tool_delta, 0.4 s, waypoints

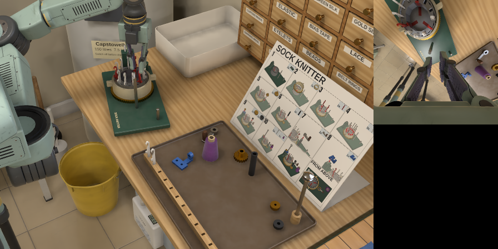R -135 810 1137, -1 100 1, 98 1 -20, 17. Base. Camera 1016, 1 68 73, 100 -2 0

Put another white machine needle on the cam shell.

R455508508499500586500
